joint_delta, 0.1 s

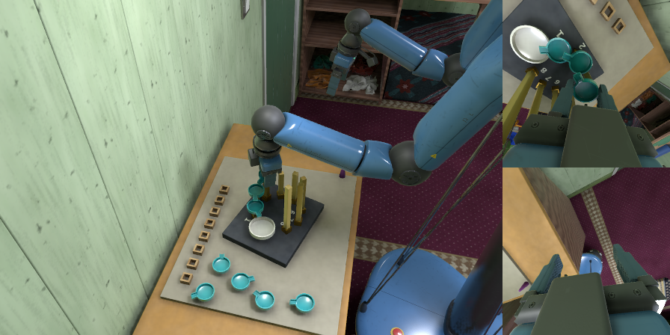R joints -2 10 103 0 -103 2, 523 -200 153, 17 0 -98, 0 -100 0, 94. L joints 15 16 93 15 -104 30, 541 284 147, 13 -22 -97, 64 -72 25, 44. Torso joints 830. Camera 175 1003 935, 36 -63 -69, -88 -47 -3

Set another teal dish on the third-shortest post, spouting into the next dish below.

L500501499499502505490
